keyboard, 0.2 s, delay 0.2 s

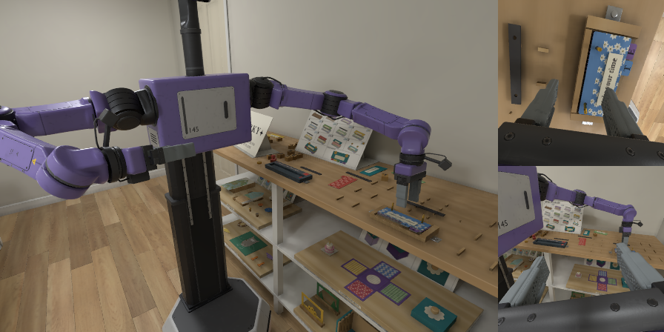R -169 178 588, 71 7 70, 69 -23 -69, 94. L 487 434 784, 1 99 -10, -84 -5 -55, 61. Base. Camera 505, -2 35 94, 100 5 0

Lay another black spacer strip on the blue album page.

L> d15 r1 w21 k8 l6 x15
